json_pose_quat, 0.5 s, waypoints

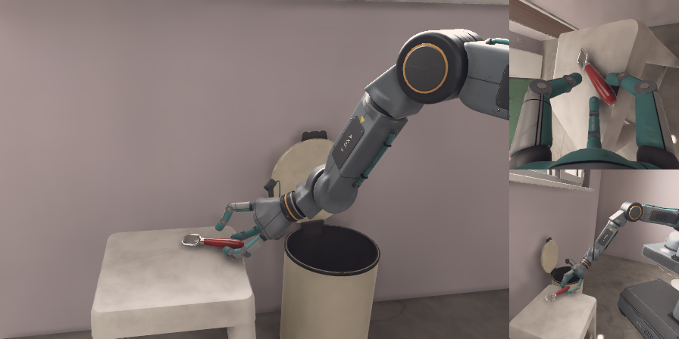R 145 747 469, -28 77 -57, 19 -54 -82, 42, tips 0 -29 147, 25 14 146, -25 15 146. Camera -537 225 959, 77 52 -36, 57 -82 3
{"arm": {"position": [0.145, 0.747, 0.469], "rotation": [0.456, -0.874, -0.150, 0.080], "gripper": 0.042, "thumb": [0.000, -0.029, 0.147], "index": [0.025, 0.014, 0.146], "middle": [-0.025, 0.015, 0.146]}}

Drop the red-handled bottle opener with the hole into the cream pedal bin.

{"arm": {"position": [0.145, 0.750, 0.455], "rotation": [0.457, -0.873, -0.149, 0.078], "gripper": 0.019, "thumb": [0.000, -0.015, 0.146], "index": [0.015, 0.009, 0.145], "middle": [-0.014, 0.008, 0.145]}}
